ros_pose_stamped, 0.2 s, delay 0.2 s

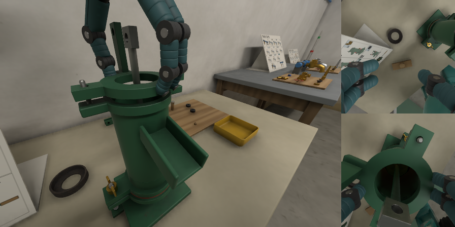R 367 47 271, 4 -3 -100, -46 -89 0, 82, tips 0 -51 146, 12 49 147, -12 47 146. L 370 239 383, 0 0 -100, -24 -97 0, 52, tips 0 35 145, 12 -33 146, -12 -35 146. Base. Head 0 30. Camera 199 0 310, 87 0 -50, 0 -100 0
right_pose: {position: {x: 0.3673, y: 0.0466, z: 0.2713}, orientation: {x: 0.971, y: -0.236, z: 0.022, w: 0.007}}
right_gripper: {position: 0.0822}
right_thumb: {thumb_x: 0.0000, thumb_y: -0.0512, thumb_z: 0.1455}
right_index: {index_x: 0.0115, index_y: 0.0490, index_z: 0.1466}
right_middle: {middle_x: -0.0115, middle_y: 0.0472, middle_z: 0.1462}
left_pose: {position: {x: 0.3697, y: 0.2386, z: 0.3828}, orientation: {x: -0.993, y: 0.119, z: 0.000, w: 0.002}}
left_gripper: {position: 0.0522}
left_thumb: {thumb_x: 0.0000, thumb_y: 0.0353, thumb_z: 0.1452}
left_index: {index_x: 0.0115, index_y: -0.0335, index_z: 0.1465}
left_middle: {middle_x: -0.0115, middle_y: -0.0346, middle_z: 0.1461}
base: {forward: 0.0000, left: 0.0000, turn_left: 0.000}
head: {pan: -0.002, tilt: 0.525}

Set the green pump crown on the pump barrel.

right_pose: {position: {x: 0.3670, y: 0.0467, z: 0.2623}, orientation: {x: 0.971, y: -0.236, z: 0.024, w: 0.006}}
right_gripper: {position: 0.0672}
right_thumb: {thumb_x: 0.0000, thumb_y: -0.0153, thumb_z: 0.1398}
right_index: {index_x: 0.0115, index_y: 0.0170, index_z: 0.1424}
right_middle: {middle_x: -0.0115, middle_y: 0.0160, middle_z: 0.1415}
left_pose: {position: {x: 0.3695, y: 0.2386, z: 0.3829}, orientation: {x: -0.993, y: 0.119, z: 0.000, w: 0.002}}
left_gripper: {position: 0.0520}
left_thumb: {thumb_x: 0.0000, thumb_y: 0.0350, thumb_z: 0.1452}
left_index: {index_x: 0.0115, index_y: -0.0341, index_z: 0.1463}
left_middle: {middle_x: -0.0115, middle_y: -0.0342, middle_z: 0.1461}
base: {forward: 0.0001, left: -0.0001, turn_left: 0.000}
